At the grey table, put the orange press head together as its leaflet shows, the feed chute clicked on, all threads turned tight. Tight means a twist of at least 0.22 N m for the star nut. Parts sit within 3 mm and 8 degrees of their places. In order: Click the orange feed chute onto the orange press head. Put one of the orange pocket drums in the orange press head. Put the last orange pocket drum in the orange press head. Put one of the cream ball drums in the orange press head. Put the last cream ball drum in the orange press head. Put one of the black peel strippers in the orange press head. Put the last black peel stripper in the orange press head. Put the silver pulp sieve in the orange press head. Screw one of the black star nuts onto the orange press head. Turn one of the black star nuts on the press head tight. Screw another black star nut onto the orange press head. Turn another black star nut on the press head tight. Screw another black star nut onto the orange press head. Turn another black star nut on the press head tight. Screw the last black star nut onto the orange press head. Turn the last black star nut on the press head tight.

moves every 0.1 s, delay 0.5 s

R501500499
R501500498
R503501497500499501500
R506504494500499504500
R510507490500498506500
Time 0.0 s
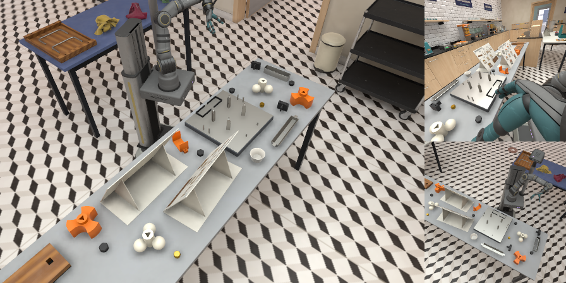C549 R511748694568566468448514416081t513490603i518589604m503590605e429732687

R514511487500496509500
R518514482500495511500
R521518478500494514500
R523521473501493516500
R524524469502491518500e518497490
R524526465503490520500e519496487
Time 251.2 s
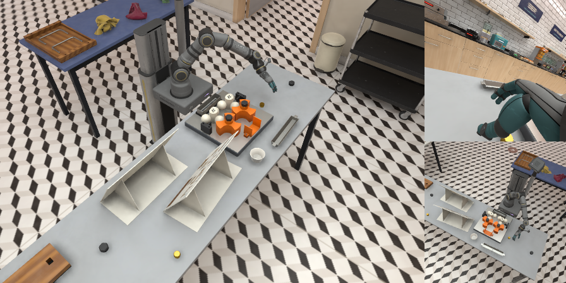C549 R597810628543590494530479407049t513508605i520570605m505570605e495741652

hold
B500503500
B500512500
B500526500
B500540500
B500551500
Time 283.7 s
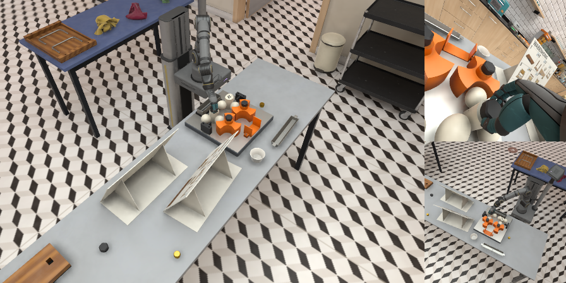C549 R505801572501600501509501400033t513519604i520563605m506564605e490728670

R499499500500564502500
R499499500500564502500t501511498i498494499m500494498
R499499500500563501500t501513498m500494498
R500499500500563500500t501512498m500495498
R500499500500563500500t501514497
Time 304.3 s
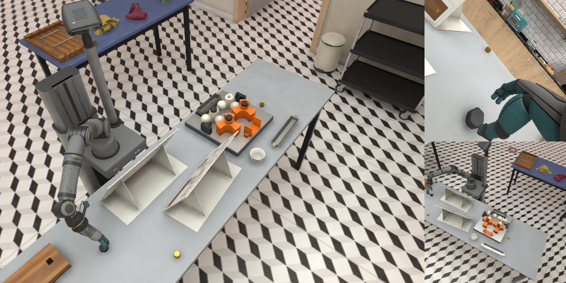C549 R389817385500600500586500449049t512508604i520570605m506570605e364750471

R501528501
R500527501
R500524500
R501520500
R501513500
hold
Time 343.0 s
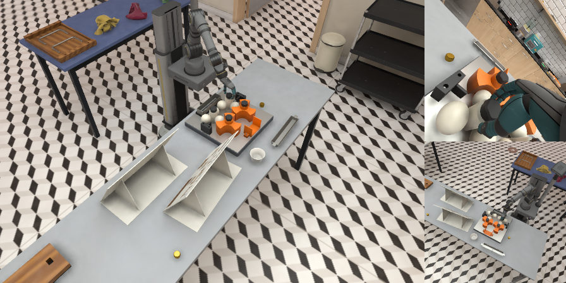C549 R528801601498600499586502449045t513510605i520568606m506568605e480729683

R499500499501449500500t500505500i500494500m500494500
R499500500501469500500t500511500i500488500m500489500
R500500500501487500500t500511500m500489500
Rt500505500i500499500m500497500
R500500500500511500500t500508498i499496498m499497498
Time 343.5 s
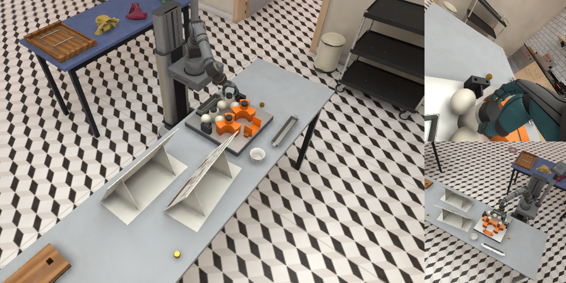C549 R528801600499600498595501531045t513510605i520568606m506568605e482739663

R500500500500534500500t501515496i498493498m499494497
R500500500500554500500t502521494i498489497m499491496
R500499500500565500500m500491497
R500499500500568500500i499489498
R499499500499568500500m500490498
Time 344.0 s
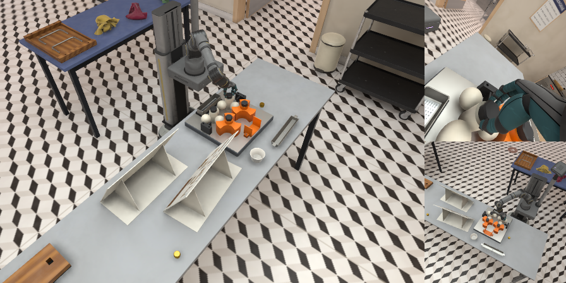C549 R528801600500600499584501554033t513516605i521561606m506561606e483744658

R499499500499564500500m500490497
R499499500499556500500
R499500500499550500500
R499500500499546500500
R500499500500544500500
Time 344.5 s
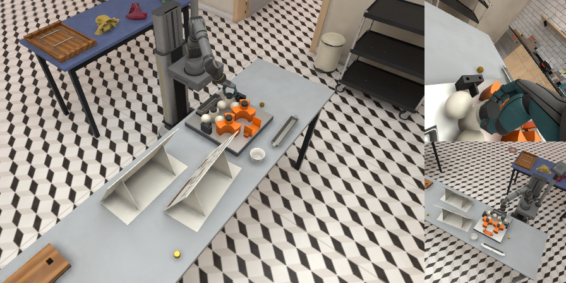C549 R528801600499600500594501465031t512517604i521561605m505561605e480731678

R500499500500543500500
R500500500500547500500
R500499500499556501500
R499499500499564501500
R499499500499568502500
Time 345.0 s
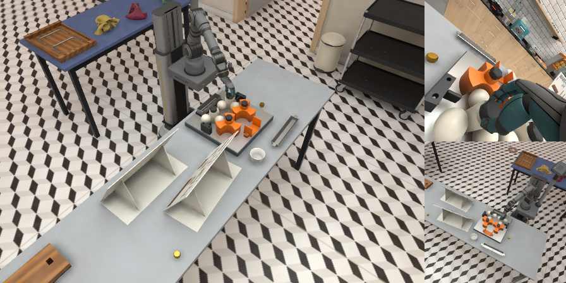C549 R528801601500600501536501407031t513518604i521561606m506562605e481728689

R499499500500569502500
R499499500500569502500
R500499500500562501500
R500499501500548501500
R499499501500535500500
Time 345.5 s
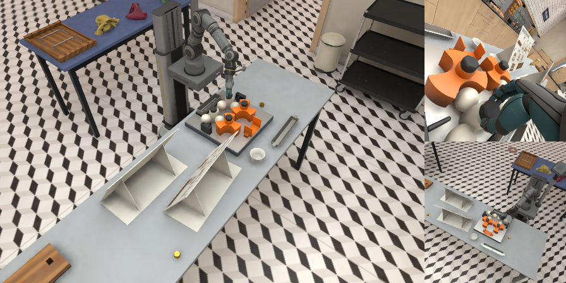C549 R528801600501600500459501409031t513518604i521561606m506562605e491731685

R499499502500528500500
R499499502500526500500
R499499502500526500500t508519495m499488496
R499499503501522500500
R500499501t511519495i497489497
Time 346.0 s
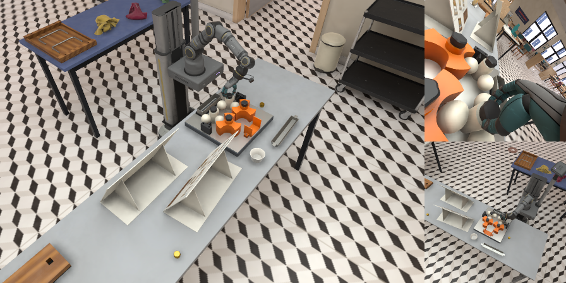C549 R528801600500600500403500474031t509518604i522560606m506562605e507743674

R500499499500506500500
hold
R500499499500501499500
Rt512519495i497488497m499491497
hold
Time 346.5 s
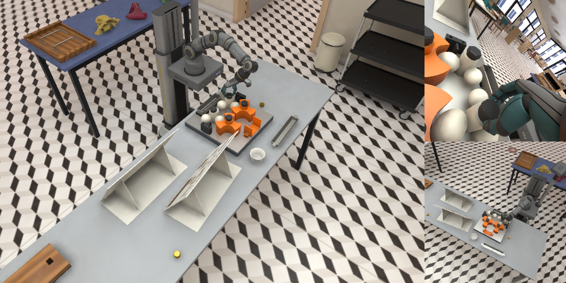C549 R528801601499600500400499504029t508518604i522560606m506560605e511751667

R500499499500503500500
R500499499500508500500t513519495
R500499499500513500500
R500499499500516499500
R500499499500515499500
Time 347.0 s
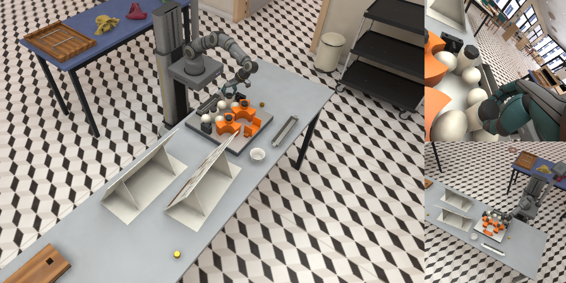C549 R528801601500600500400500505029t508518604i521560606m506560605e511751667

hold
hold
hold
Rt512516497i497489498m499493498
Rt505506499i499496499m500497499
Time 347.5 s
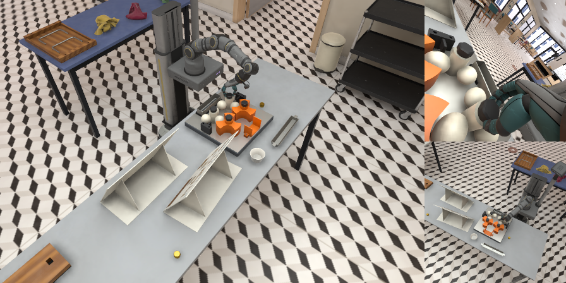C549 R528801601500600500403500523029t508518604i521560606m506560605e511756663

Rt500499500i500501500m500501500
Rt500499500i500501500m500501500
R499499499t501498500i500502500m500502500
R499499499500501500500t501498500i500502500m500502500
Rt501495500i500506500m500505500
Rt503492500i499508499m500507500
R500500500t504494500i499506499
hold
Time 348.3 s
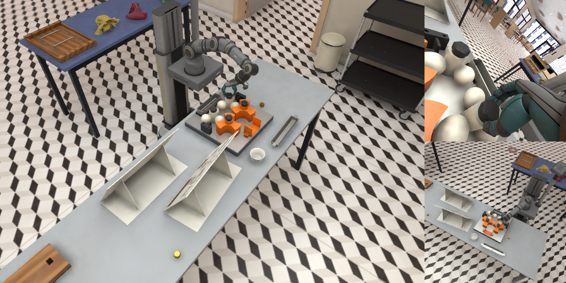C549 R528801601500600500403500525034t507516604i522562606m506562605e511757662

Rt502500500i499500500
hold
Rt501500500
hold
R500498500
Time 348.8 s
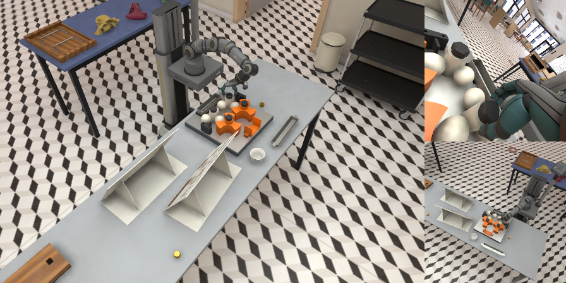C549 R528801601500600500403500526048t512509604i520570605m506569605e511757662

R499492500497500498500
R499484501493500496500t500498500i500502500m500502500
R499474502488500494500t500494500i500506500m500506500
R499467503485500492500
R497462505483500491500
R494460508483500491500
R491459515482500491500
R488460520482500491500
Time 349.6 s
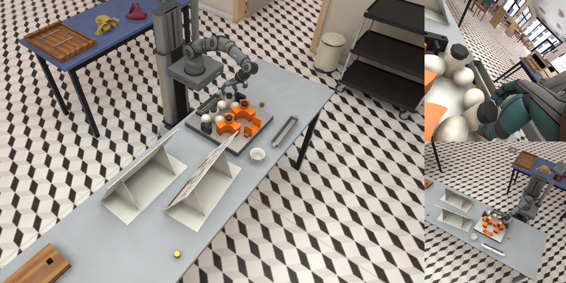C549 R528798600503600495403504526050t512508604i520570605m506570605e510752665

R485461526483500491500
R483463527484500491500
R485469524486500493500
R489477518490500495500
R494487510494500497500
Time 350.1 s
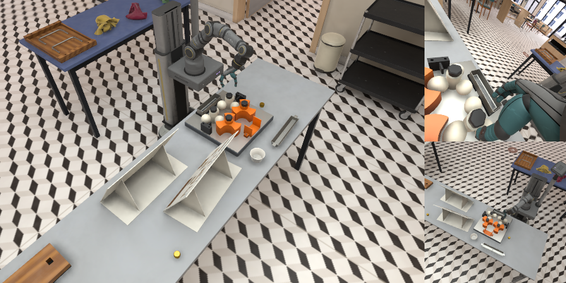C549 R526779604517593467406525521060t512503604i520575605m506575605e499735681

R497494504
hold
hold
hold
hold
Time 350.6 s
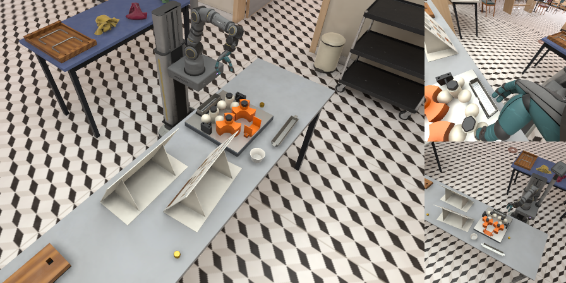C549 R520767613527583450409538515060t512503604i520575605m506575605e482727694

hold
hold
hold
hold
hold
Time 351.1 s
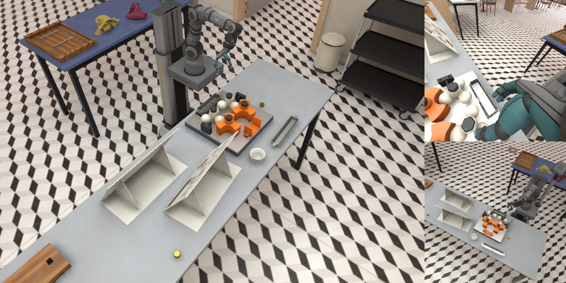C549 R520766614527582449409539514060t512503604i520575605m506575605e481727694

hold
hold
hold
hold
hold
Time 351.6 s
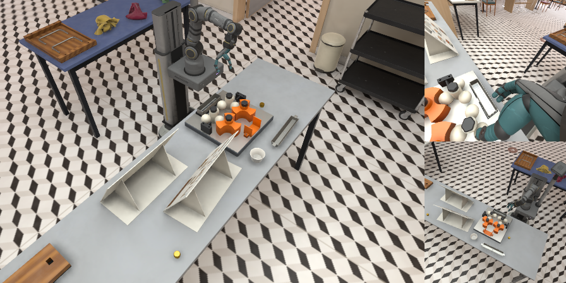C549 R520766614527582449409539514060t512503604i520575605m506575605e481727694

done
